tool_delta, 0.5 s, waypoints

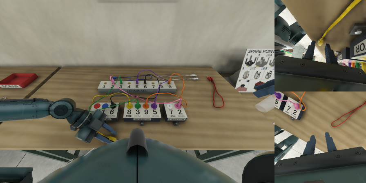R 413 217 216, -23 94 27, 75 0 66, 30. L -110 410 132, 66 72 -21, 31 0 95, 30. Base. Head 0 46. Camera 432, 0 72 70, 100 0 0

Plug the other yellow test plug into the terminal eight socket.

R500500500 L507500507500500500500 B500500500 E501500
